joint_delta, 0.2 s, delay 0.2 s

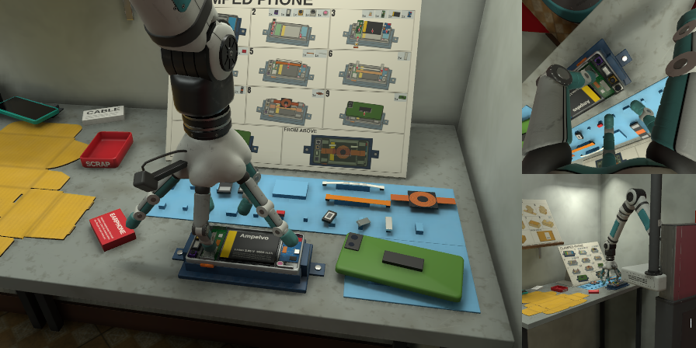R joints -1 31 116 0 33 -12, 525 10 43, -1 0 -100, 97 24 -1, 75, tips 0 -45 146, 113 -37 129, 27 38 147, -27 37 146, -109 -35 133. Torso joints 689. Base. Camera 81 -281 485, 74 37 -57, 42 -91 -4

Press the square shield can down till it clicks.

R501523502503468496501t500499501i500500500m500500500r500500501l496499496 T499
